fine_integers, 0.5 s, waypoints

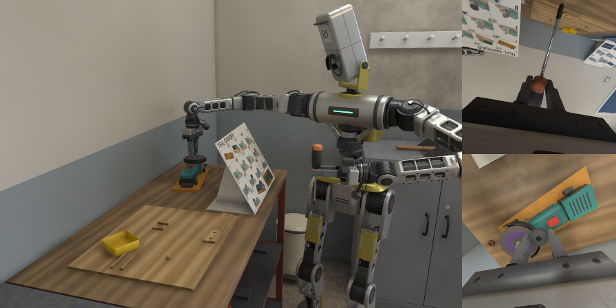R 266 -648 130, 1 1 -100, 97 26 1, 35. L 409 46 216, 50 -87 0, 87 50 0, 26. Base. Camera 1433 539 584, -74 -61 -27, -63 77 -1
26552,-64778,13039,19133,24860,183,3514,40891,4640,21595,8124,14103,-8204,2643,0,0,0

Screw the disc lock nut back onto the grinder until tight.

21517,-69014,11763,16391,26772,109,2522,40886,4640,21533,8128,14106,-8225,73,-3,1,1
